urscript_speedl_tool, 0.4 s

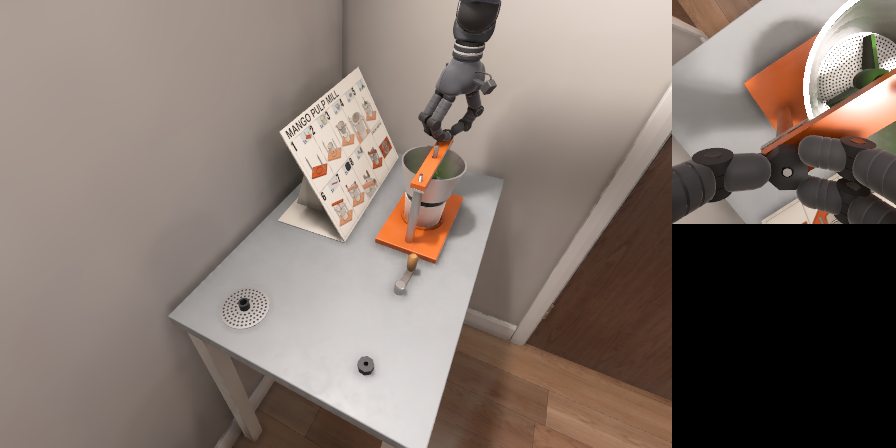R 266 419 768, -1 100 0, -90 -1 -43, 17, tips 0 -20 158, 15 19 160, -15 20 161. Base. Camera 618, -1 68 74, 100 1 0

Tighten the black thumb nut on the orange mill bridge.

speedl(in_tool([0.004, 0.002, 0.000, 0.00, 0.00, 1.72]), a=5)
rq_move(251)
set_thumb([0.000, 0.000, 0.000])
set_index([0.000, 0.000, 0.000])
set_middle([0.000, 0.000, 0.000])
set_base([0.000, 0.000, 0.000])
